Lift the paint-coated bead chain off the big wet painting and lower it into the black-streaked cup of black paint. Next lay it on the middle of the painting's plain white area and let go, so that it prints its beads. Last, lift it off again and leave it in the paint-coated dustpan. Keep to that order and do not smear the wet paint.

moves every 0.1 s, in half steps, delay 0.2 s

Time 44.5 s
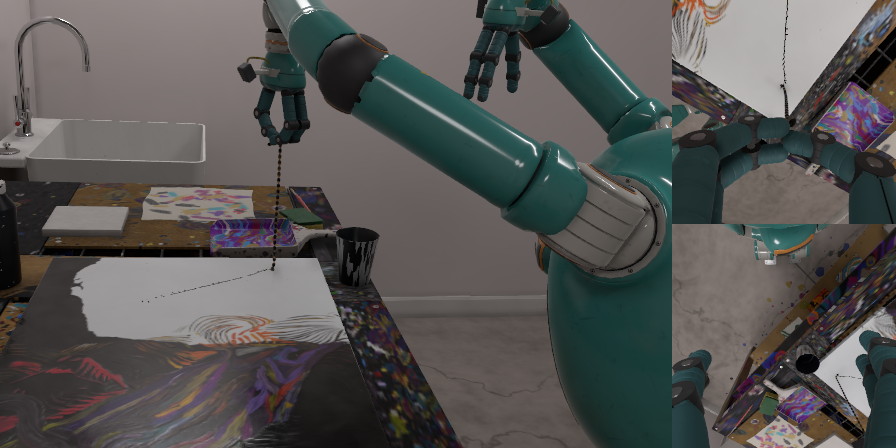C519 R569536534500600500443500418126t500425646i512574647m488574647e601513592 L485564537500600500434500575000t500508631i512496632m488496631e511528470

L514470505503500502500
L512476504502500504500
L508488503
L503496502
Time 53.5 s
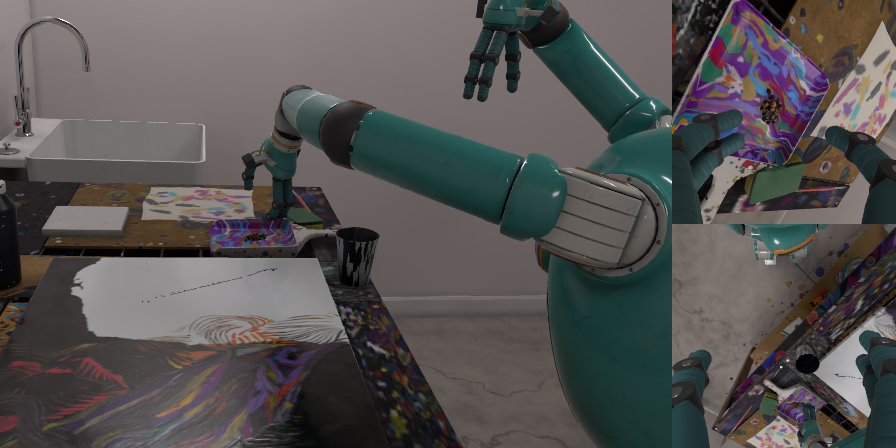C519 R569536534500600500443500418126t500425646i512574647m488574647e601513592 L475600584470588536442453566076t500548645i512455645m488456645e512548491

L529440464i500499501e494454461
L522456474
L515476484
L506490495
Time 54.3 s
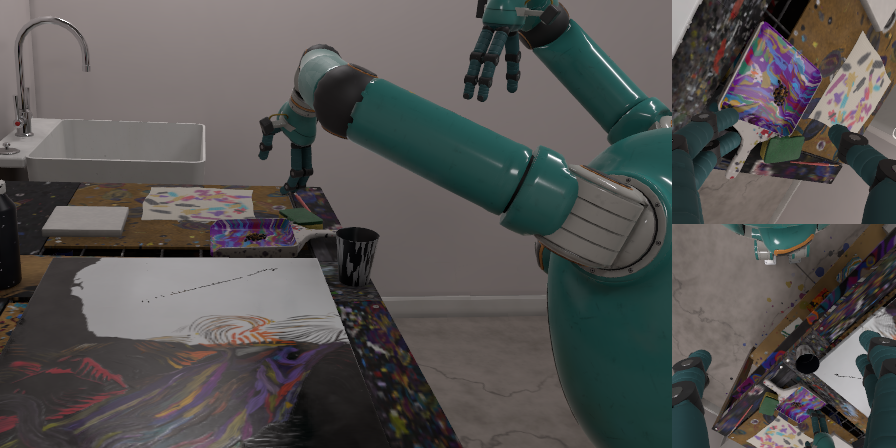C519 R569536534500600500443500418126t500425646i512574647m488574647e601513592 L482586576470588536442453566079t500549646i512453647m488453646e510538481

hold
hold
hold
hold
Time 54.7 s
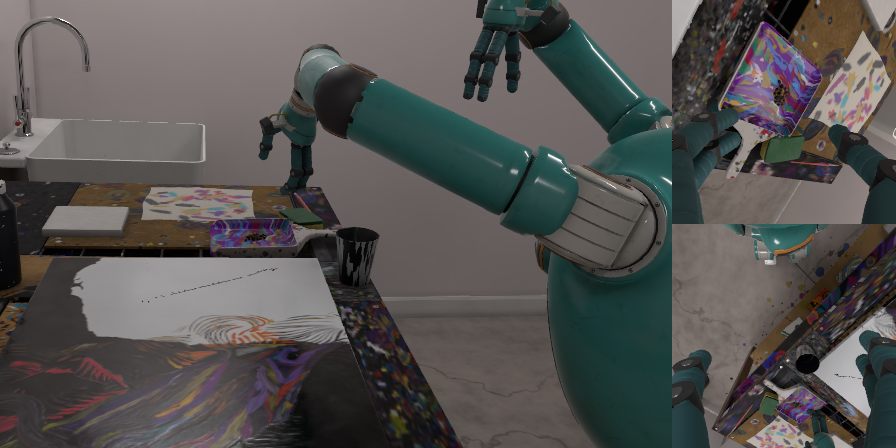C519 R569536534500600500443500418126t500425646i512574647m488574647e601513592 L482586576470588536442453566079t500549646i512453647m488453646e510538481

hold
hold
hold
hold
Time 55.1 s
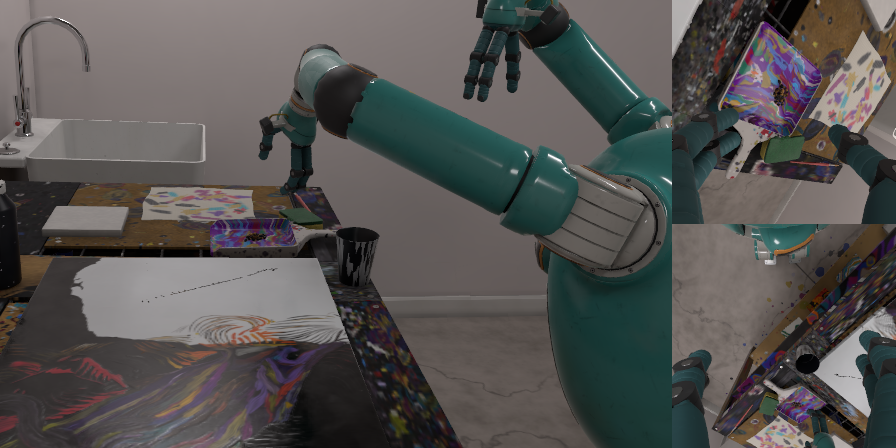C519 R569536534500600500443500418126t500425646i512574647m488574647e601513592 L482586576470588536442453566079t500549646i512453647m488453646e510538481

done
